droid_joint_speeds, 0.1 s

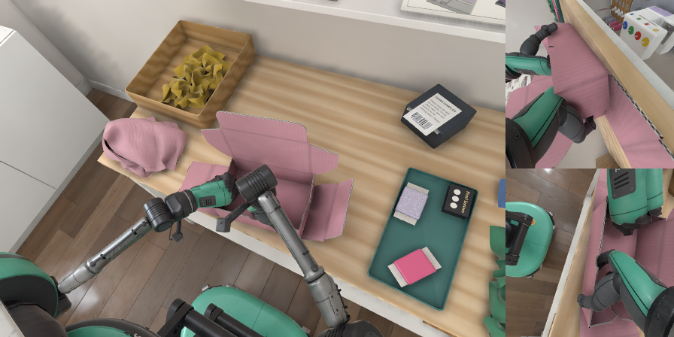R joints 48 16 -55 96 43 -104 -14, 415 -35 32, -17 -54 -82, 26 78 -57, 50, tips 16 12 124, 21 77 125, 6 78 124, -10 41 61, -21 40 55. L joints -6 28 -18 122 18 -33 -71, 488 140 37, 85 22 -47, -22 97 5, 0, tips 16 -39 107, 19 -53 107, 6 -45 62, -10 -43 56, -22 -42 51. Torso joints 231. Base. Camera 273 -211 776, 31 36 -88, 46 -87 -19

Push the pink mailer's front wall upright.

[0.00, 0.00, 0.00, 0.00, 0.00, 0.00, 0.00, 0.21, 0.020, 0.037, 0.003, 0.005, 0.024, -0.008, 0.000, 0.000, 0.000, 0.001, -0.003, 0.013, -0.004, 0.007, 0.011, 0.00, 0.00, 0.00, 0.00, 0.00, 0.00, 0.00, 1.00, 0.000, 0.000, 0.000, 0.000, 0.000, 0.000, 0.000, 0.000, 0.000, 0.000, 0.000, 0.000, 0.000, 0.000, 0.000, 0.000, 0.000, 0.000, 0.00]
